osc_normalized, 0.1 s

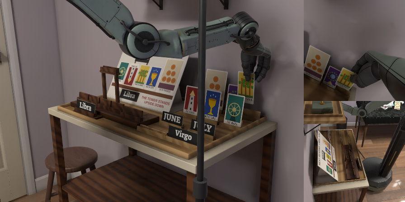R 829 145 1002, 8 27 -96, 90 40 19, 0, tips 20 49 148, 28 64 150, 5 65 149, -16 61 145. Base. Camera 93 -927 1272, 30 91 -27, 95 -32 -3

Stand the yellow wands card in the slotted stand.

[-0.091, 0.041, 0.066, 0.000, 0.000, 0.000, 1.00, 0.000, 0.000, 0.000, 0.000, 0.000, 0.000, 0.000, 0.000, 0.000, 0.000, 0.000, 0.000, 0.000, 0.000, 0.000]
